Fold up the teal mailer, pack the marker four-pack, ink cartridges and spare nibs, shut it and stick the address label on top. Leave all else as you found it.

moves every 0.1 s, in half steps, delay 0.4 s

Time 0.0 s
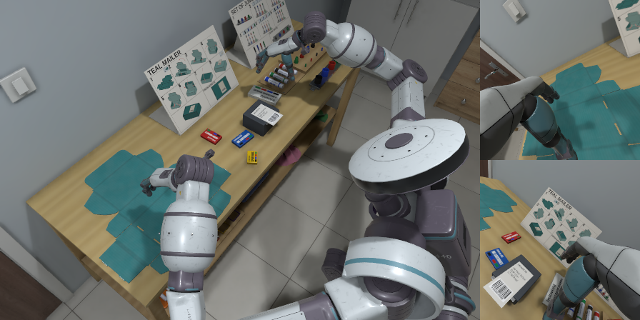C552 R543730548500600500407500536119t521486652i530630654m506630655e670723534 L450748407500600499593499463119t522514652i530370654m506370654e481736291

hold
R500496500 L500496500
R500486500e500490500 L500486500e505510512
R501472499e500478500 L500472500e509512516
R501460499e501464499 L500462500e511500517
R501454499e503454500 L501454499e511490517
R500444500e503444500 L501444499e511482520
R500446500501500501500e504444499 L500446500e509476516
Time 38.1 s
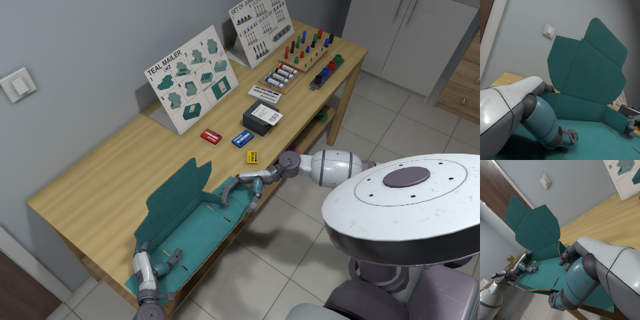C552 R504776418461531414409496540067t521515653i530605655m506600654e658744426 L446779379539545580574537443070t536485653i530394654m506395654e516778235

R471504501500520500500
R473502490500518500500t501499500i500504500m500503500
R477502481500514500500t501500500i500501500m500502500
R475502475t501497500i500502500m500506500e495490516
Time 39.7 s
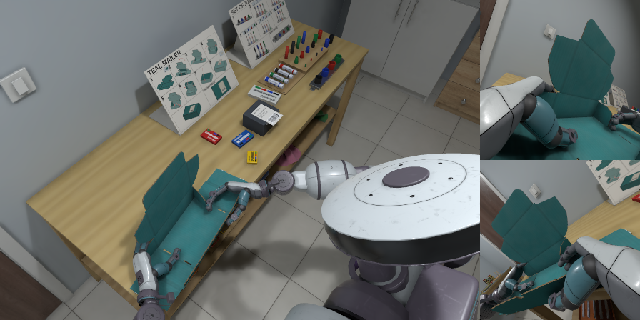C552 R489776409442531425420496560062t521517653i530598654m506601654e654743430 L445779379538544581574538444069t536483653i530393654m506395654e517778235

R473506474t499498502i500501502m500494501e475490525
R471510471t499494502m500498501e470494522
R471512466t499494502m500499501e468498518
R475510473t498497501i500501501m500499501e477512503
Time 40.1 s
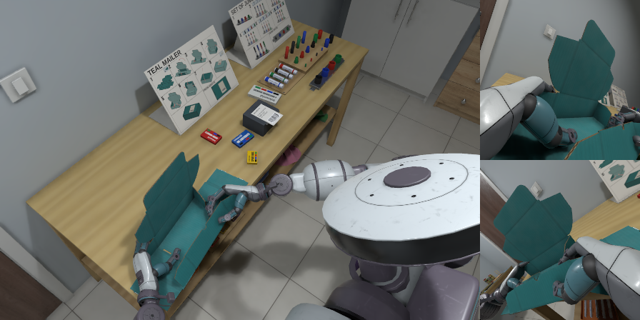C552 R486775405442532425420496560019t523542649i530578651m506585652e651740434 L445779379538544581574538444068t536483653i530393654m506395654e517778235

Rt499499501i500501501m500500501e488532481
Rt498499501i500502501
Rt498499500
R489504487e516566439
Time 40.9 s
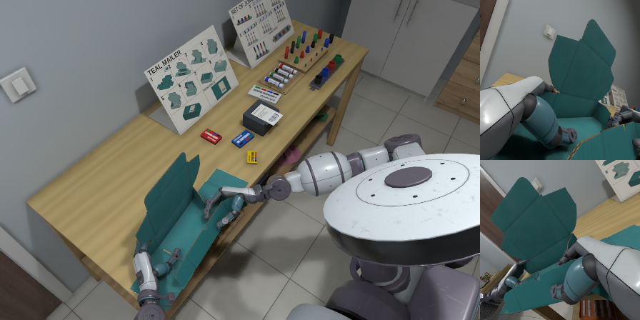C552 R485776403443535426420497560031t523531653i530583655m506582654e645731444 L446779378538544581574538445068t536482653i530393654m506395654e517778235

R560498574e552518443
R560502555498500503500t499500500i500502500m500503501e550516446
R564506523495502509500t500493500i500509500m500511501e551524428
R577508498490504513500t500500499i500503500m500504500e562528407
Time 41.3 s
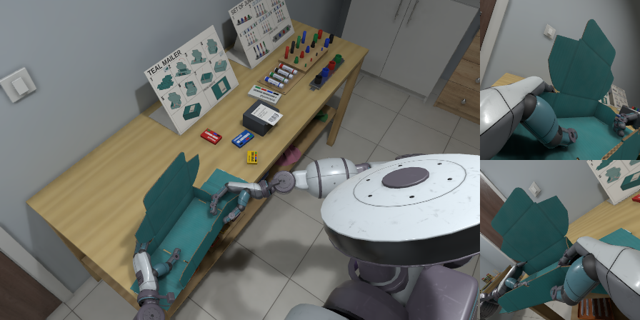C552 R491775410442532425420497560034t522528654i530584655m506583654e654740432 L445779378538545581574538444068t536483653i530393654m506395654e516778235

R596508489488504516500t500497500i500504500m500505500e569532380
R611510488486504519500t500501500i500500499m500500499e569534361
R619512486483506520500t500496500i500504500m500504500
R613512487483504520500t500499500i500502500m500501500
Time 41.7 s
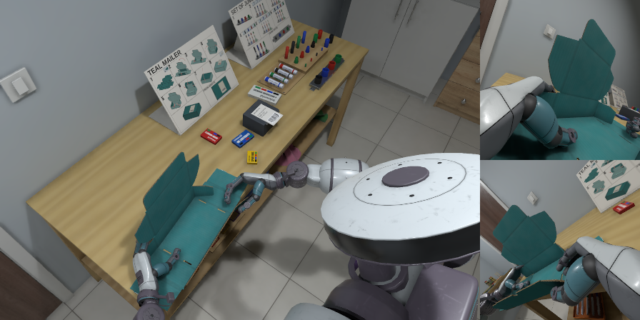C552 R505775419440528425421495561043t521526653i530589655m506589655e666743421 L445779379538545581574538444068t536483653i530393654m506395654e516778235

R589508489488502516500t500496500i500504500m500504500
R557506495491502511500t500493500i500507500m500507500
R524504499494500506500t500490500i500510500m500509500
R506504501t500489500i500511500m500510500
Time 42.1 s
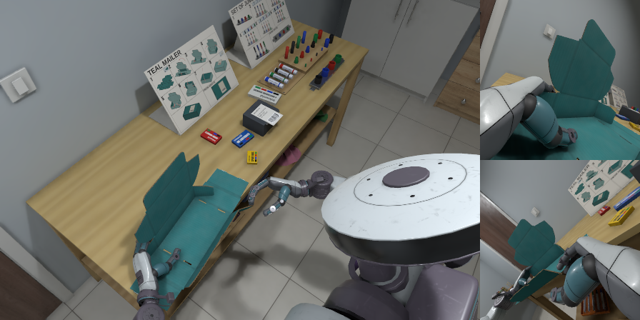C552 R529776417434512426425491566047t521524653i530592655m506592655e681749394 L445779379538544581574538444068t536483653i530393654m506395654e516778235

Rt500489500i500511500m500510500
Rt500489500i500510500m500511500
R497502501t500489500i500510500m500511500
hold
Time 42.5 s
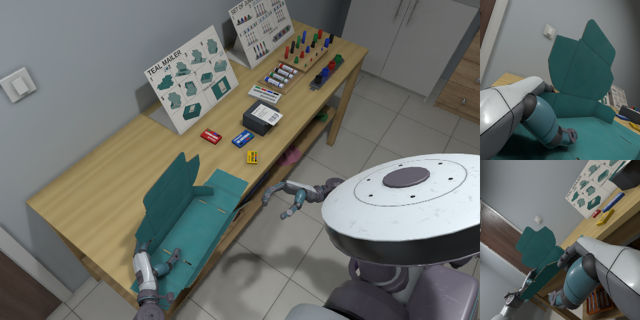C552 R539776416432504427427489567064t521516653i530600655m506600655e686751378 L445779379538544581574538444068t536483653i530393654m506395654e516778235

hold
R480500514504498493500t500502500i500498500m500498500e499488539
R460498527511496486500t500505500m500498500
R446496538515494479500t501517501i500490501m500495500
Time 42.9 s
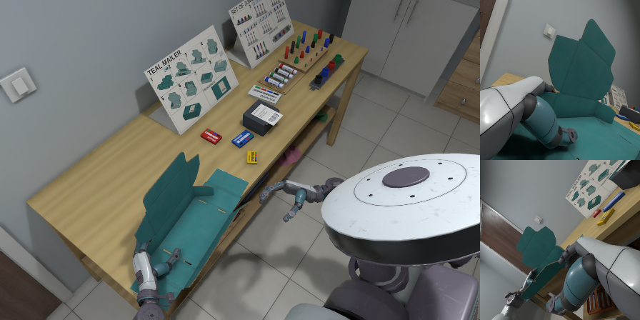C552 R539776416432503426426490567093t521502653i530615655m506615655e685751378 L445779379539544581574538444068t536483653i530393654m506395654e516778235

R441498539516492477500t500501500i500498500m500498500
R437496538516492477500t500501500i500497500m500495500e476446631
R436498536516494477500t500500499i500497499m500494500
R438498521t500502500i500497500m500495500
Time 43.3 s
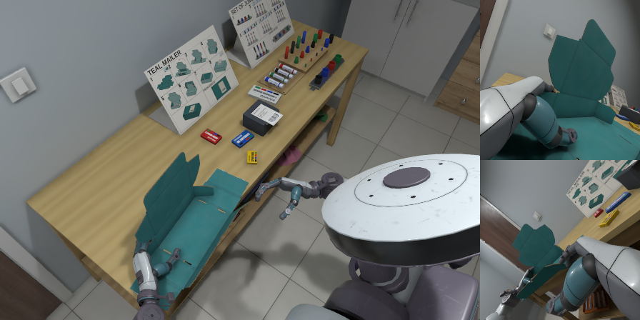C552 R534776419435511425424491565089t521504653i530613655m506614655e685749386 L445779379538544581574538444068t536483653i530393654m506395654e516778235

R440502506504500493500t500503500i500496500m500495500
R445502494t500504500i500495500m500495500
R448500496t500503500m500495500
R454502510t500503500i500495500m500495500
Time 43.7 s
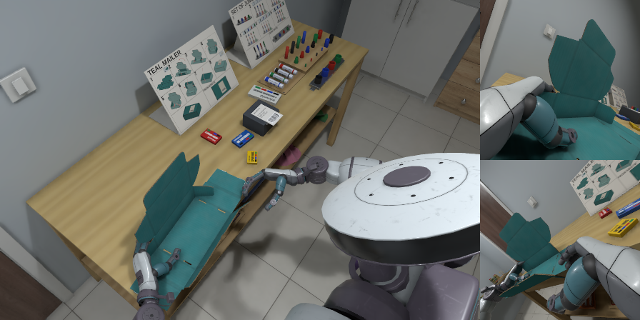C552 R520775426442530424420496559076t522510653i530606655m506607655e677738415 L445779379539545581574538444069t536483653i530393654m506395654e516778235

R458504523t500504500m500497500
R461504530t500502500i500498500e464508525
R459502529t500510499i500493499m500496499e465506526
R457500528t501517498i500489499m500494499e464508525
